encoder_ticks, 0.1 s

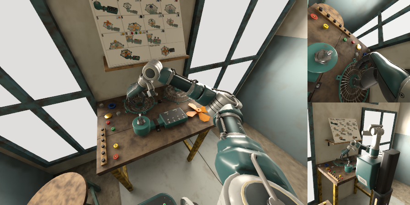R joints 71 45 -59 102 82 -76 -28, 518 -100 118, 23 -16 -96, 27 96 -9, 34, tips 15 21 124, 24 69 126, 6 71 125, -10 40 67, -21 39 60. Torso joints 562. Base. Head -21 43. Camera 70 -33 498, 71 -26 -66, -36 -93 -2
2859,2562,1373,3204,2982,1181,1729,34,15,21,124,24,69,126,6,71,125,-10,40,67,-21,39,60,562,0,0,2048,1811,2543

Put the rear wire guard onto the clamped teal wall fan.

2888,2508,1339,3143,3053,1111,1471,27,15,24,124,24,67,126,6,68,125,-10,40,67,-21,39,60,562,0,0,2048,1811,2543
